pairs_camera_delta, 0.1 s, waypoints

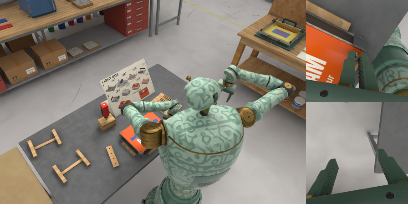R 449 -28 1419, -6 69 73, -86 -41 32, 66. L 120 167 1518, -5 68 73, 85 41 -32, 8. Base. Camera 1305, 5 -68 -73

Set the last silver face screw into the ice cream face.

R: position x=-1 y=-1 z=+0 rotation rx=+0.3 ry=+0.1 rz=+0.6 | L: position x=+0 y=+4 z=+3 rotation rx=-0.6 ry=+0.0 rz=+0.2 grip=-8 | base forward=+0 left=+0 turn_left=+0.0
